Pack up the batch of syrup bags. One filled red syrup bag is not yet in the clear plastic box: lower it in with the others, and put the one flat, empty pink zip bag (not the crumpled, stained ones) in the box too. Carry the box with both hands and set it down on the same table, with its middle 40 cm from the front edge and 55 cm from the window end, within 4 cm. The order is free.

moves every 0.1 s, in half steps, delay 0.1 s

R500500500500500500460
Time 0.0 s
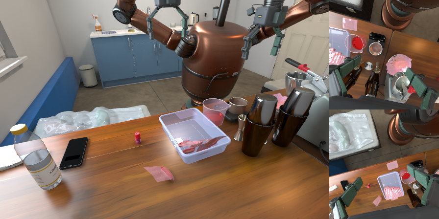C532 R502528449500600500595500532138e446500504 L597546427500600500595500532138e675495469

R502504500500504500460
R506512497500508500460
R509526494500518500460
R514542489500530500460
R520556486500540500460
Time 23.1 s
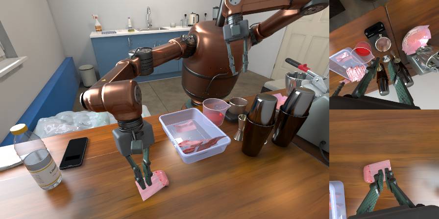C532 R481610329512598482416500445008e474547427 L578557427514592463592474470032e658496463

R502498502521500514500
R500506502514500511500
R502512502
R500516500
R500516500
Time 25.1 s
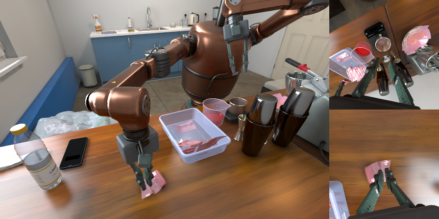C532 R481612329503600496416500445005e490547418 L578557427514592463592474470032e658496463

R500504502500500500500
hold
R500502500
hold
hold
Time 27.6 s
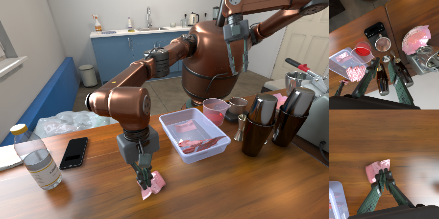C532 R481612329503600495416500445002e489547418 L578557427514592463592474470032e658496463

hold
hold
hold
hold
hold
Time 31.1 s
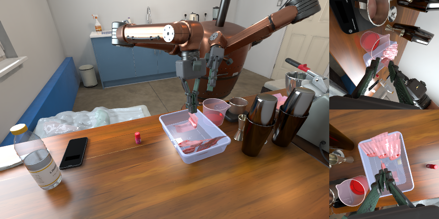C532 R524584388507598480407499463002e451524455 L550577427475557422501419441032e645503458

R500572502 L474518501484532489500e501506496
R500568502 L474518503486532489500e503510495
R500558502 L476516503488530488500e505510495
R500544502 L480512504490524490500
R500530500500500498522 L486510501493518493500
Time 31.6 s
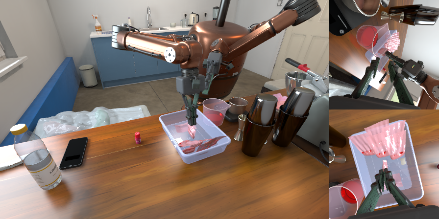C532 R524599388507598481407499464002e451527454 L544580428462551423481414452032e645505457

L492506502495510497500
R500506500
hold
hold
hold
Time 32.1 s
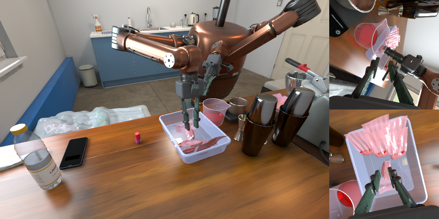C532 R524602388507598481407500464028e450528454 L542582428458550424476413456032e645506456

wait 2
R501484504500500500504 L498504502
R497468507 L494512503
R485446507497500496500 L487528507
R468438502493500493500 L481538508
R441448489487500486500 L477546508
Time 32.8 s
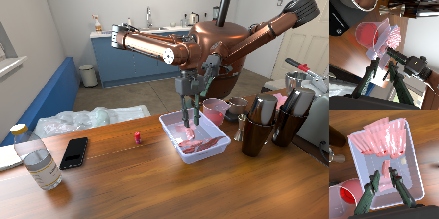C532 R523598389508598480407500463032e450526456 L542584428458550424476413456032e644508456

R418470477482502479500 L479548506
R400488466477502474500 L484546503e471534489
R397496463474502472500e482442607 L489540498e480528492
R412498466477502478500 L495528497e489520494
R436500476484502483500 L497520496e497518494
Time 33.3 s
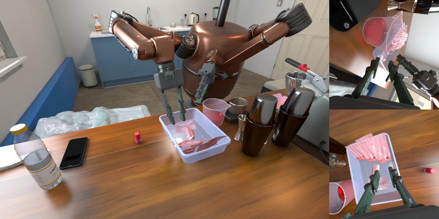C532 R506591384522592468407509464032e444513477 L537594429459550424476413456032e637516453

R465502486 Le498506498
R485500495495502495500 L502504498
R498498500
hold
hold
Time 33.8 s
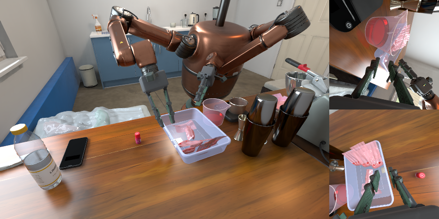C532 R497591381529587460408514464032e443511483 L537596428458550424476413456032e636518452

hold
R500498502 L500498502
L500498502
L500498502
hold
hold
L502498502
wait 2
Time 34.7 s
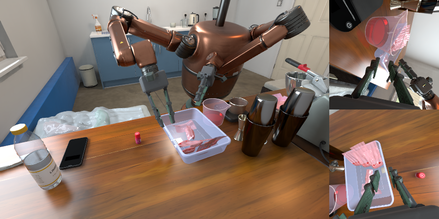C532 R498591381528587460408514464032e443511483 L537596429458550424476413456032e636517452

R502506500 L500502498
R504514497 L497504494
R507528495 L493510487
R508538490 L491514483
R508546488 L488518480
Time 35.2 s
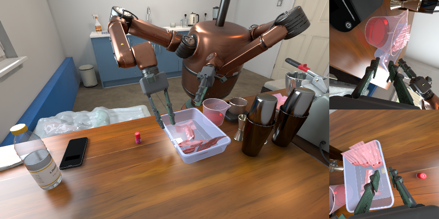C532 R498594380528587460408514464032e443511482 L537597428458550424476413456032e636518452

R508548488 L488518482
R507540493 L491514483
R505526495 L494508489
R504512497 L497504494
hold
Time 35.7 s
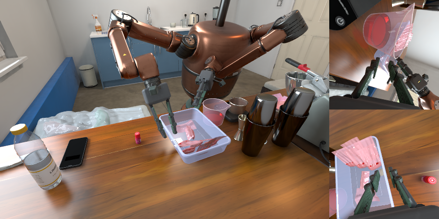C532 R500603378529587461408514464032e444514477 L534600424458550424476413456032e635521451

hold
hold
R500498502500500500468 L502498500500500500468
hold
hold
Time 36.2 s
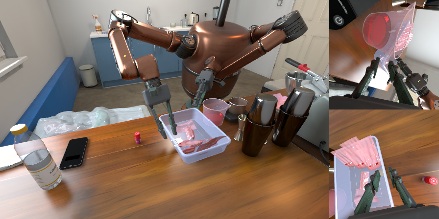C532 R500603378529587460408514464027e444515477 L534601423458550424476413456028e634522451

hold
hold
R502500502 L500498500
hold
hold
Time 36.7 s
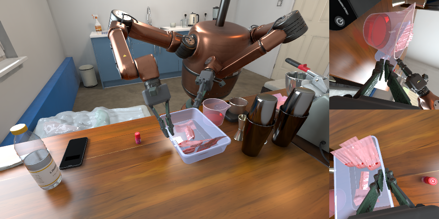C532 R499603378528587460408514464008e444515477 L534601424459550424476414456005e635522451

hold
hold
hold
L500498498500500500520
hold
hold
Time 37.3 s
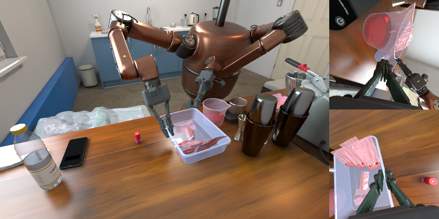C532 R499604378529587460408514464008e444515477 L534601424459550424476414456001e635522451

L500500498
hold
hold
L500500502
L500502500
L497502496
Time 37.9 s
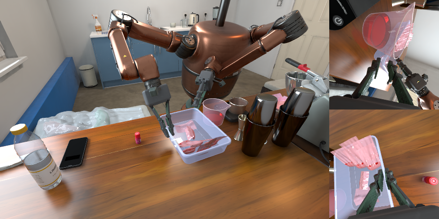C532 R500604378529587460408514464008e444515477 L534601423459550424476414456026e635521451

L497504494
L497504494
L499502496
hold
hold
L499500496498500500474
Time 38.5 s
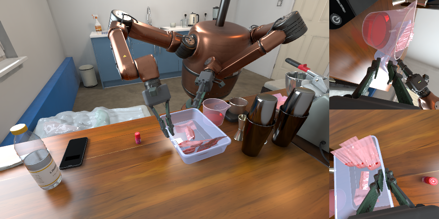C532 R500604378529587460408514464008e444515477 L534601423458550424476414456026e634522451

hold
hold
hold
hold
hold
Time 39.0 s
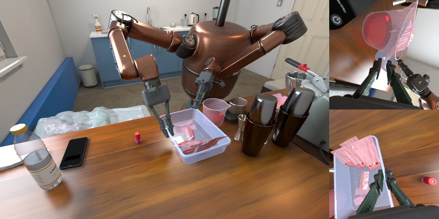C532 R499603377528587460408514464008e444515476 L534602423458550424476414456017e634523451

L499496496
hold
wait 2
R503492506 L497490496
R503482504 L497480496
R501464504 L495462495e502470508
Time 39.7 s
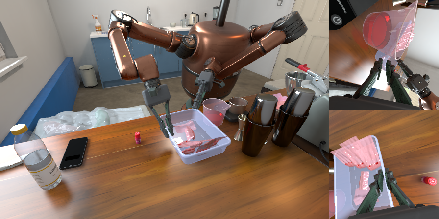C532 R499603377528587460408514464008e444515477 L534602423459551424476414456013e634522451

R498446502500498500500 L493444493e506456511
R494430503 L489428494e507446515
R494422503 L489422494e509446517
R496422503 L489422494e507448517
R496430503 L489428494e505452517
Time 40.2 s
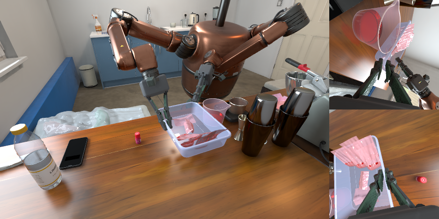C532 R498593377528588461408513464008e444512480 L532591422459551424476414455012e635514454

R499446504 L491444496e503466514
R502464502 L495460493e504476509
R503478504 L495476495e505488503
Le498494502
hold
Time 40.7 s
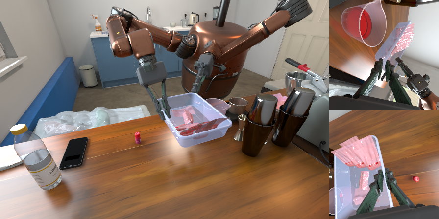C532 R496582377528588461408513464008e444511482 L531580422459551424476414455010e636506457

hold
hold
hold
hold
hold
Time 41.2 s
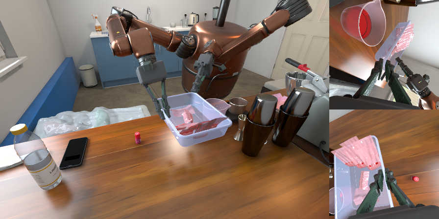C532 R496582377528588460408513464008e444511482 L531580422459551424476414455009e636505457

hold
R500498498500500500500 L493496487498502502500
R490498490500502498500 L487498476498504502500
R474500472500506498500 L477500454498506500500
R461502457500508498500 L467500435498510500500
R446504441500510500500 L457502417498512500500
R438504433500512500500 L449502404498514502500
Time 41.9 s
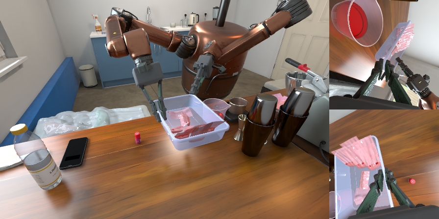C532 R493582373527587460407513467008e444512480 L529580418457551425475414456009e636507456

R433504427500514500500 L445502397496516503500e481536487
R431504426500514498500 L445502395496516503500
R433504425498514498500 L445502393496516501500
R432504424498514500500 L445502393496516501500
R434502423498514500500 L445502393496516501500
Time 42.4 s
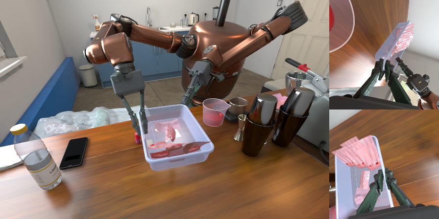C532 R476583356522588458403514478008e445518469 L517582396448551431470414459008e632514454

R435502425498514500500 L445502393496516503500
R435504425498514500500 L443504393498516502500
R437506427498512500500 L443506395498516502500
R444516429498510500500 L446514402496512501500
R451528438498508500500 L451524414496510501500
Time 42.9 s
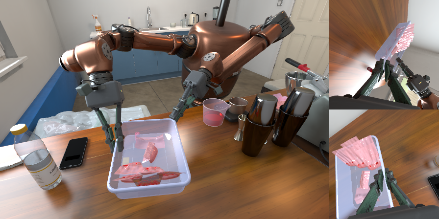C532 R459585338517588455401513490008e449528455 L505584373440551438465414462006e620522454

R461544448498506500500 L456540431496506501500
R470554459 L461552446
R480562469 L468560461
R486560478 L472556473
R493550487 L479540486494500503500e459584518
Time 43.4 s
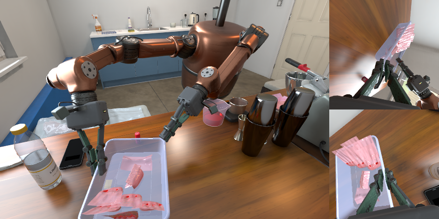C532 R449595327514587453401513495008e456539443 L497594359437551442463414464006e599535459

R501536496 L487526494e489572504
R508522500 L496518499e507552495
R511512502 L500512500
R509504502
hold
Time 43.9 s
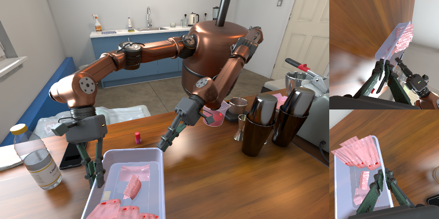C532 R447603324514587453401513495008e458544441 L495601357437550440464413465006e594547461

L498500500
L498500500500500500500
hold
hold
hold
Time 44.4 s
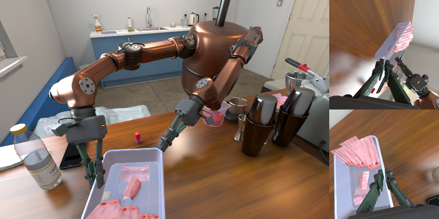C532 R447603324514587453401513495008e458544441 L495601357437550441464413465005e594547462

R509498504502498498518 L500500502500500500517
L501502504
hold
L503500504
R499490506 L507496503
